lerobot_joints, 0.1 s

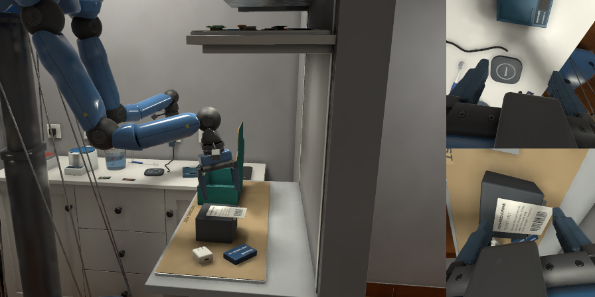R joints 5 18 87 -4 -95 -109, 578 -273 141, 16 -8 -98, 96 24 14, 93. L joints 44 9 95 0 -104 -44, 375 503 114, 0 0 -100, 0 -100 0, 94. Torso joints 845. Base. Camera 522 -1387 562, 5 97 -25, 100 -6 0
{"right_j1.pos": 4.9, "right_j2.pos": 17.9, "right_j3.pos": 86.9, "right_j4.pos": -3.7, "right_j5.pos": -95.0, "right_j6.pos": -109.1, "right_grip.pos": 99, "left_j1.pos": 44.3, "left_j2.pos": 9.2, "left_j3.pos": 94.8, "left_j4.pos": 0.0, "left_j5.pos": -103.9, "left_j6.pos": -44.3, "left_grip.pos": 100, "t1.pos": 845.0, "forward.pos": 0.0, "left.pos": 0.0, "turn_left.pos": 0.0}

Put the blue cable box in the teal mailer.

{"right_j1.pos": 9.5, "right_j2.pos": 20.7, "right_j3.pos": 81.7, "right_j4.pos": -5.8, "right_j5.pos": -90.6, "right_j6.pos": -119.5, "right_grip.pos": 99, "left_j1.pos": 44.3, "left_j2.pos": 9.2, "left_j3.pos": 94.7, "left_j4.pos": 0.0, "left_j5.pos": -103.9, "left_j6.pos": -44.2, "left_grip.pos": 100, "t1.pos": 845.0, "forward.pos": 0.0, "left.pos": -0.1, "turn_left.pos": 0.0}
